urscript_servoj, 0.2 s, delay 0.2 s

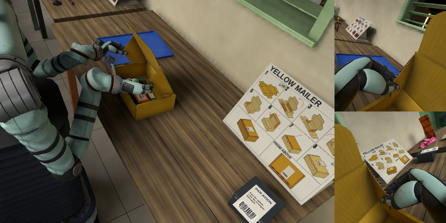R joints 18 9 -37 128 -17 -99 155, 485 -107 162, 87 36 -34, 38 -92 1, 0, tips 13 33 104, 17 47 106, 4 45 106. L joints 16 9 -35 129 -18 -98 154, 483 120 160, 87 -34 -35, -36 -93 -1, 0, tips 14 -35 105, 19 -48 106, 6 -48 108. Torso joints 219. Base. Camera 121 -766 776, 41 58 -70, 87 -47 12
servoj([0.3105, 0.1629, -0.6378, 2.2303, -0.3049, -1.7296, 2.7031]) # right
rq_move(254) # right
set_thumb([0.013, 0.033, 0.104]) # right
set_index([0.017, 0.047, 0.106]) # right
set_middle([0.004, 0.045, 0.106]) # right
servoj([0.2838, 0.1604, -0.6154, 2.2462, -0.3186, -1.7186, 2.6795]) # left
rq_move(255) # left
set_thumb([0.014, -0.035, 0.105]) # left
set_index([0.019, -0.048, 0.106]) # left
set_middle([0.006, -0.048, 0.108]) # left
set_torso([0.219])
set_base([0.000, 0.000, 0.0000])

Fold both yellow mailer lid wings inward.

servoj([0.1992, 0.2306, -0.6835, 2.2038, -0.4307, -1.5882, 2.8059]) # right
rq_move(255) # right
set_thumb([0.016, 0.059, 0.091]) # right
set_index([0.015, 0.024, 0.096]) # right
set_middle([0.004, 0.035, 0.101]) # right
servoj([0.1622, 0.2169, -0.6503, 2.2236, -0.4532, -1.5585, 2.7709]) # left
set_thumb([0.015, -0.061, 0.092]) # left
set_index([0.016, -0.028, 0.096]) # left
set_middle([0.004, -0.033, 0.100]) # left
set_base([0.000, 0.000, -0.0001])
